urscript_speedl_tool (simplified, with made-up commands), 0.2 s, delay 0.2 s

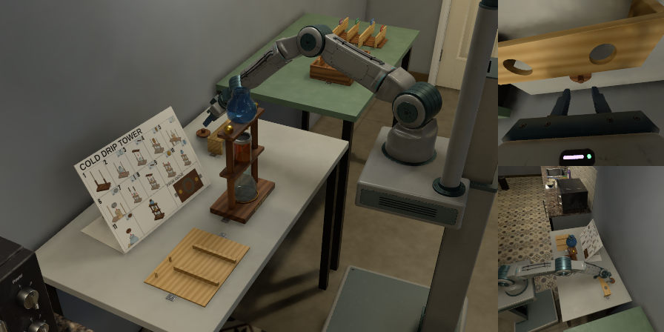R -163 1089 1904, -52 79 33, -53 0 -85, 41. Base. Camera 1167, -1 56 83, 100 1 0

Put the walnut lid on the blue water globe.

speedl(in_tool([0.003, 0.001, 0.057, 0.00, 0.00, 0.00]), a=5)
rq_move(160)
set_base([0.000, 0.000, 0.00])
